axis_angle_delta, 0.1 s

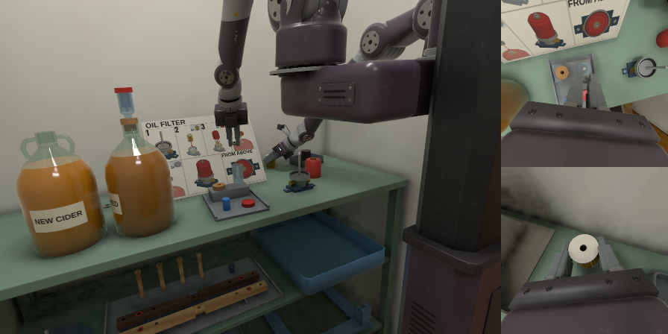R 707 -87 42, 71 37 -60, 47 -88 0, 45. L 447 184 202, 38 -17 -91, -41 -91 0, 12. Base. Camera -354 499 361, 87 -40 -28, -43 -90 -6

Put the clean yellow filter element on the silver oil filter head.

right position: 0.0 0.0 0.0; gripper: 3.9
left position: 0.0 0.0 0.0; gripper: 0.9
base: 0.0 0.0 0.0
